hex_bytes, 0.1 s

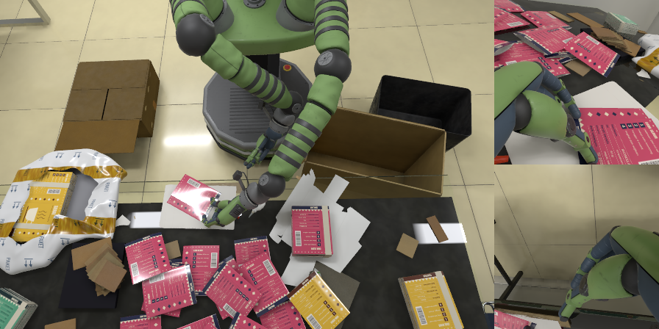R -48 1028 474, -63 14 -76, 9 99 11, 12, tips 16 21 147, 15 62 143, 6 34 81. L -175 1020 312, -64 70 31, 42 -1 91, 28, tips 17 -10 146, 16 -72 144, 6 -33 80. Camera 1035, -5 91 42, 100 5 0

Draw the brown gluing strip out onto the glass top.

7F87FA800800800800E968008008008008008008008008008188358177FE7FB808C087F480A805800800800800800800
